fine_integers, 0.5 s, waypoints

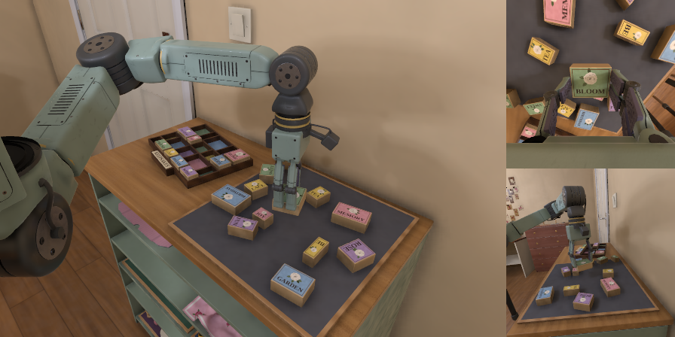R 620 -222 94, 1 -4 -100, -99 -14 0, 63. Base. Camera 107 -429 494, 73 42 -53, 50 -87 0
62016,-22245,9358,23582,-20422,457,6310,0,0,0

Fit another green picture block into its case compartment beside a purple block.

71703,-6002,9698,26925,-15874,486,5323,-13,-2,0
